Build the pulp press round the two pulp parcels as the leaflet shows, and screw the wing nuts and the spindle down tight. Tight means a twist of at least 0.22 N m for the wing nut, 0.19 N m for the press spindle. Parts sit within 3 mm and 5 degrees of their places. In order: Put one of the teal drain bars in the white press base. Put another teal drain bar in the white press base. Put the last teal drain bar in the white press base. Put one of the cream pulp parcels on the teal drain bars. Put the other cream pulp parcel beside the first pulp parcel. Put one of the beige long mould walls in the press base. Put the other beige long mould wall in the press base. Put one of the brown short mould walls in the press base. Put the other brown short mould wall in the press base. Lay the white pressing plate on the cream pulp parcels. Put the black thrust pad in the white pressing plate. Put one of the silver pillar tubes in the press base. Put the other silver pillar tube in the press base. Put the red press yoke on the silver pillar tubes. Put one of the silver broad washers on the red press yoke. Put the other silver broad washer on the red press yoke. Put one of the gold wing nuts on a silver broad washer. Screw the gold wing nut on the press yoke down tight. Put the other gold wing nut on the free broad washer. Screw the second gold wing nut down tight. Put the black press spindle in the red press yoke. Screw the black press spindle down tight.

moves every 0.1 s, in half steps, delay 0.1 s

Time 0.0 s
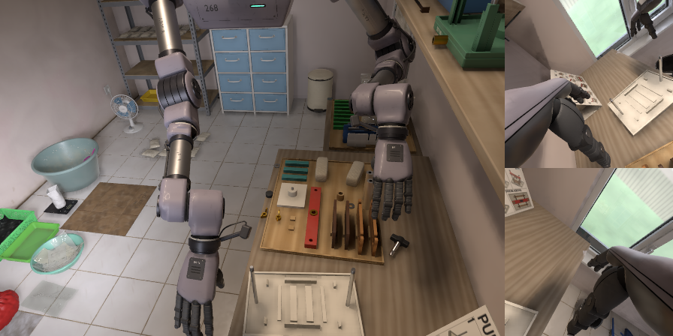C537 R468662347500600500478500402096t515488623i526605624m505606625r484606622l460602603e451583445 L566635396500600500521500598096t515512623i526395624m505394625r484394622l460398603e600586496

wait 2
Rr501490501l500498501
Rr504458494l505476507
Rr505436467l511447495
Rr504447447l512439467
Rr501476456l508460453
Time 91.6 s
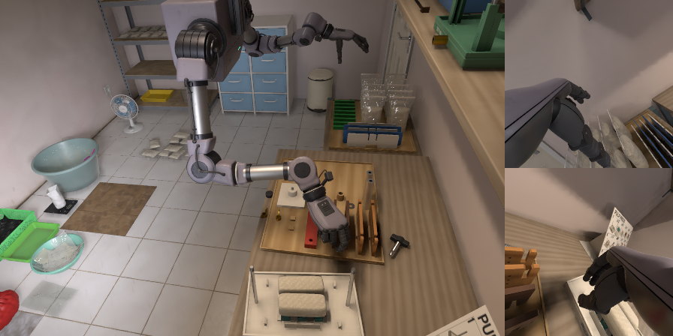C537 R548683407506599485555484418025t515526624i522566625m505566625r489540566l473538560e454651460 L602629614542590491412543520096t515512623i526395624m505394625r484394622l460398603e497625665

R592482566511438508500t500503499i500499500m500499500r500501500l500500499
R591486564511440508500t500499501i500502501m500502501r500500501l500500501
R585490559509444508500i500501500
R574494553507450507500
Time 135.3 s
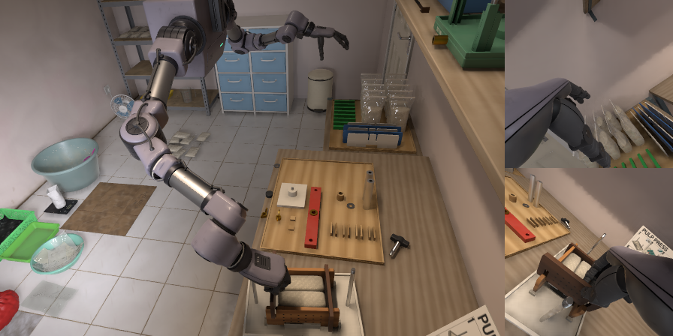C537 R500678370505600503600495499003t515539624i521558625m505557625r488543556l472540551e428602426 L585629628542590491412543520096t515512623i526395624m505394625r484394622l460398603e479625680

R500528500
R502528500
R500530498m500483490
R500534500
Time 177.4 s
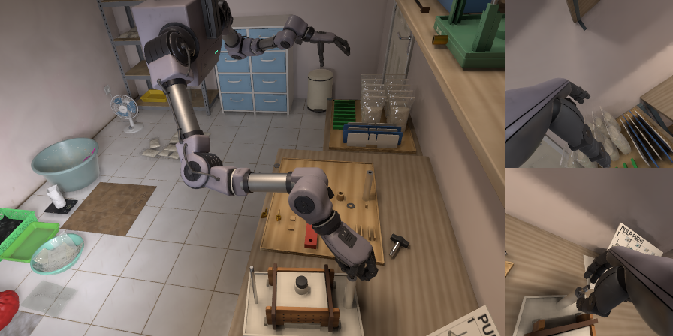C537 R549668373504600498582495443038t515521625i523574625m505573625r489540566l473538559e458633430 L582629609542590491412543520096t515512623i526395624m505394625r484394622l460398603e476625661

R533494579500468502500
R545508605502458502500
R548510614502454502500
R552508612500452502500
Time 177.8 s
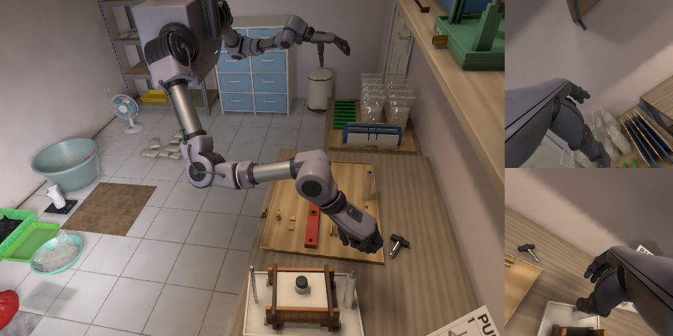C537 R556666391503600499594496465038t515520625i523574625m505573625r489540566l473538559e460636434 L582629610542591491412543520096t515512623i526395624m505394625r484394622l460398603e476625661

R550510612500452500500
R549510616502452500500
R549508616502452502500
R552508614500452502500
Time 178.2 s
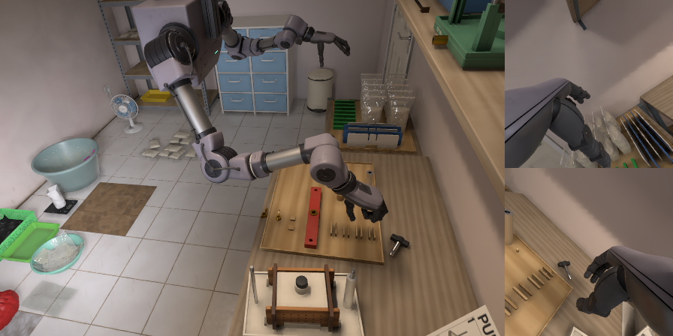C537 R566668415503600499600497500038t515520625i523574625m505573625r489540566l473538559e468640446 L582629610542591491412543520096t515512623i526395624m505394625r484394622l460398603e476625661

R553510617500452502500
R551510616502452502500
R550510614502452502500
R550508612500452502500
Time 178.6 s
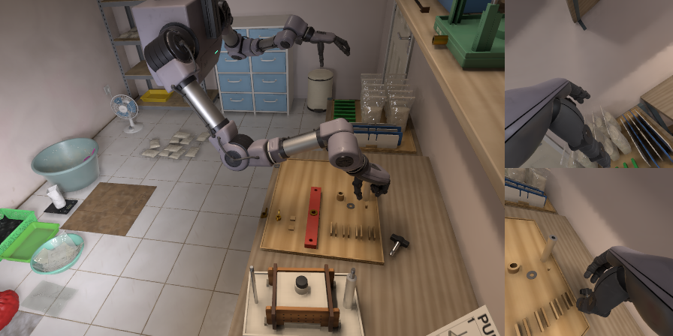C537 R577670441502600500594499535038t515520625i523574625m505573625r489540566l473538559e481640460 L582629610542590491412543520096t515512623i526395624m505394625r484394622l460398603e476625661

R548508612500454502500
R546508609500456502500
R542508596500460500500
R532504572500470500500
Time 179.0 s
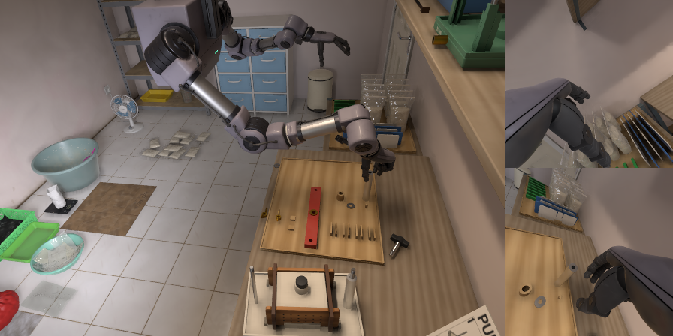C537 R587672464500600500577500564038t515520625i523574625m505573625r489540566l473538559e494635473 L582629610542590491412543520096t515512623i526395624m505394625r484394622l460398603e476625661

R520502548500480500500
R510502524502490500500
R503502509502496500500
hold
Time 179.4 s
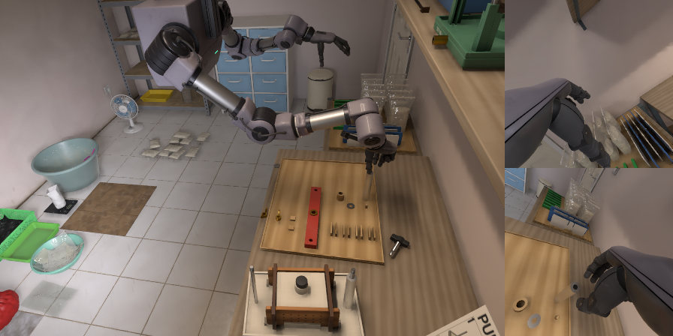C537 R590673473500600500567500574038t515520625i523574625m505573625r489540566l473538559e500629479 L582629609542590491412543520096t515512623i526395624m505394625r484394622l460398603e476625661

R500500500
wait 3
R496516510
R493532517
R493542517
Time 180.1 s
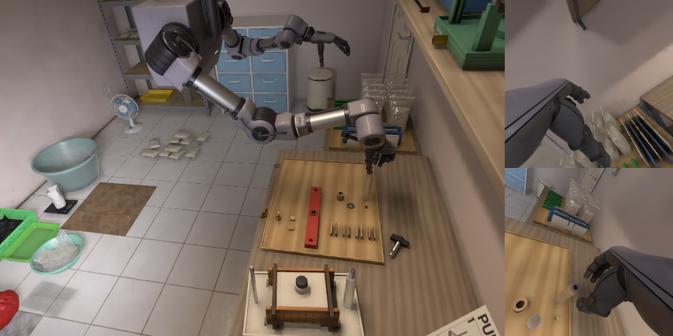C537 R590674474500600500567500574038t515520625i523574625m505573625r489540566l473538559e500630479 L582629609542590491412543520096t515512623i526395624m505394625r484394622l460398603e476625661

R496540510
R500538502
R500538500
R500538500
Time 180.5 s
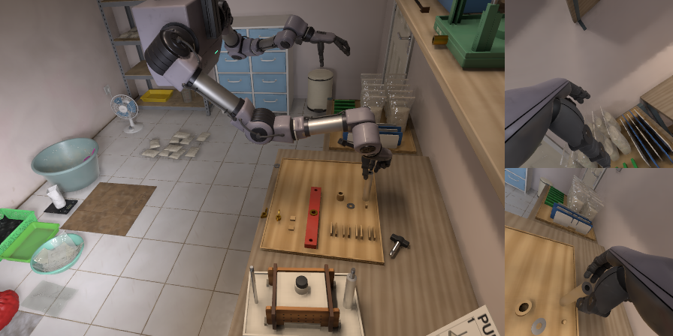C537 R589682476500600500567500574038t515520625i523574625m505573625r489540566l473538559e499631481 L582629609542590491412543520096t515512623i526395624m505394625r484394622l460398603e476625661

R500532500498502500500
R500518500
R500506500500500500500
hold
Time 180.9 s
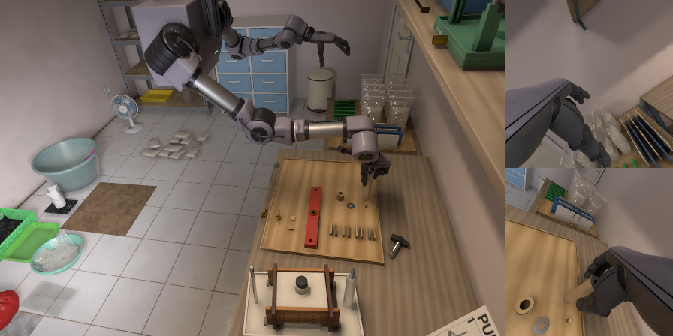C537 R589689476500600500568500573038t515520625i523574625m505573625r489540566l473538559e499631480 L582629609542590491412543520096t515512623i526395624m505394625r484394622l460398603e476625661

Rt500503500i500499500m500498500
R500500500t500506500i500495500m500495500
Rt500509500i499492500m500491500
Rt500505500i499490500m500495500
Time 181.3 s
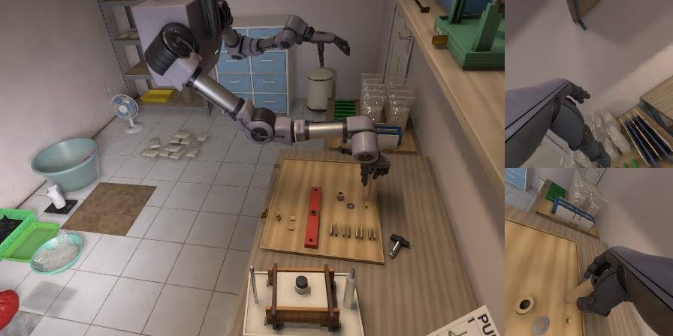C537 R589689476500600500568500574034t515523625i523572625m505571625r489540566l473538559e499631480 L582629609542590491412543520096t515512623i526395624m505394625r484394622l460398603e476625661

Rt500505500i500495500m500495500
Rt500502500i500498500m500498500
Rt500510497i500497499m500495498r500500499l500500499
Rt502524491i499489496m500489495r500500497l500500498
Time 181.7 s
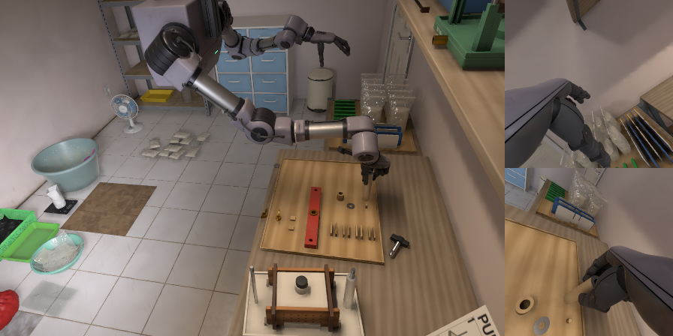C537 R589689476500600500568500574021t515529625i522564625m505564625r489540566l473538559e499631480 L582629609542590491412543520096t515512623i526395624m505394625r484394622l460398603e476625661

Rt504534484i499483493m500484492l500500497
R500500500t504530487m500485494r500500497
Rt504526490i499484495m500487495r500500497l500500498
Rt503519493i499487496m500490496l500500498
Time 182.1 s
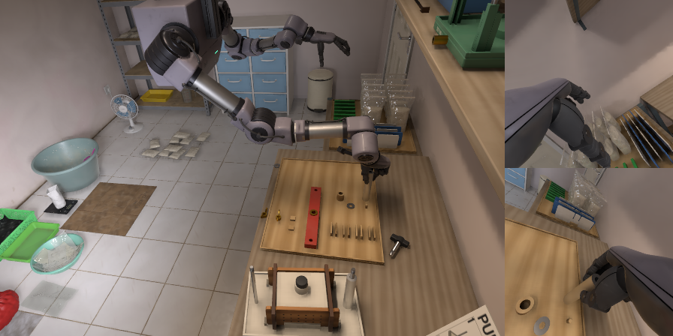C537 R589689476500600500568500574014t515534623i522564625m505562624r489540563l473538557e499631480 L582629609542590491412543520096t515512623i526395624m505394625r484394622l460398603e476625661

Rt503517494i499489497m500492497r500500497l500500498
Rt502515495i499491497m500494497r500501497l500500498
Rt502512496i499492498m500495498l500501498
R500490500t502519493i499488496m500492496r500501497l500501498
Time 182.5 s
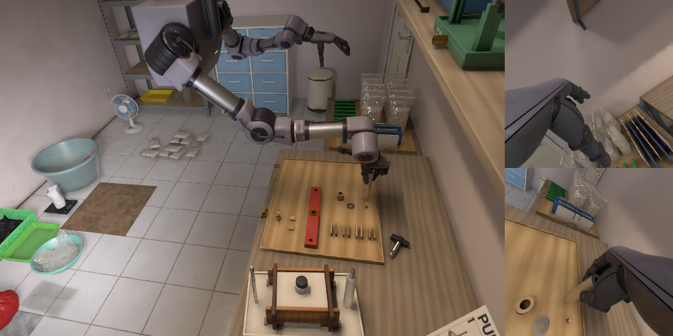C537 R589689476500600500568500574015t515533624i522564625m505562624r488541559l473538554e499631480 L582629609542590491412543520096t515512623i526395624m505394625r484394622l460398603e476625661

R500470500t503523491i499486495m500489495r500501498l500501498
R496448497t503524491i499485495m500488495r500501498
R491436492498498500500r500501499l500501499
R471438477498494498500t504528488i499483494m500487494l500501499
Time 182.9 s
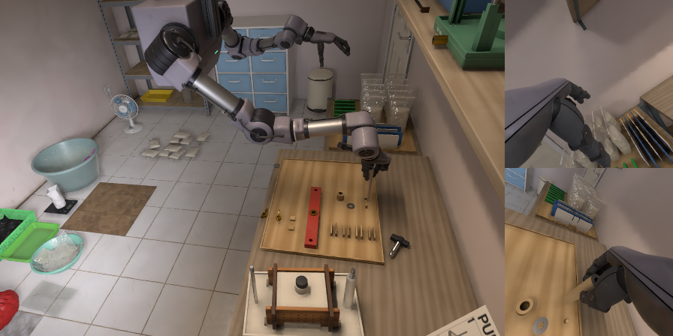C537 R589683476500600500568500574015t515533623i522564625m505561624r488542557l473539552e498632481 L582629609542590491412543520096t515512623i526395624m505394625r484394622l460398603e476625661

R445444454497488495500t504532485i498482493m500486493
R423452438497484493500t505535483i498480492m500484492l500501499
R414454433497482493500
R414454431495482493500
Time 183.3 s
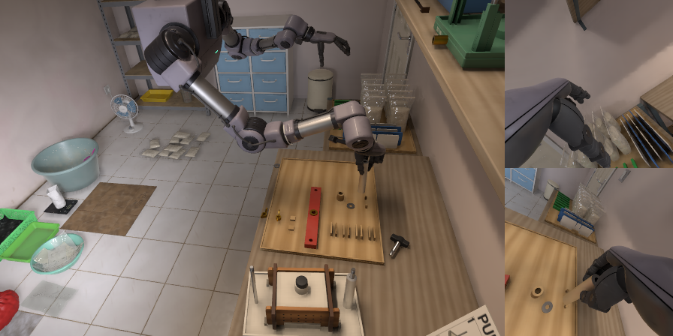C537 R579671468504600498562499578014t515533623i522563625m505561624r488543556l472540551e491638475 L582629609542591491412543520096t515512623i526395624m505394625r484394622l460398603e476625661

R416452431495482493500
R414452431497480493500
R414454431497480493500
R413454428495482493500
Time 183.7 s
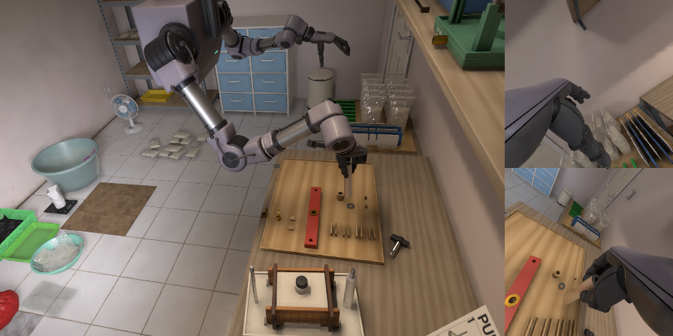C537 R562661453511599495551499586014t515533623i522563625m505561624r488543556l472540551e477642459 L582629609542591491412543520096t515512623i526395624m505394625r484394622l460398603e476625661

R416454431497482493500
R416452431497482493500
R415452429497482491500
R416454431497482491500
